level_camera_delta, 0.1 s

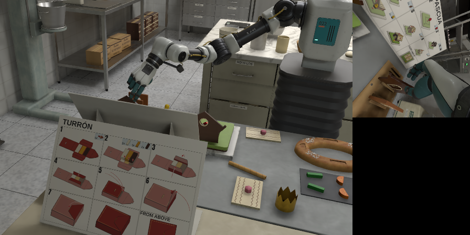R -134 585 1302, -45 88 12, -27 -1 -96, 24, tips 15 27 125, 24 67 125, 6 66 125, -10 40 66, -22 40 59. Base. Camera 730, 2 46 89, 100 -5 0

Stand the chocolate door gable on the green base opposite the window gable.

R500503500t500500500m500500500r500500499l500500500 B500500500
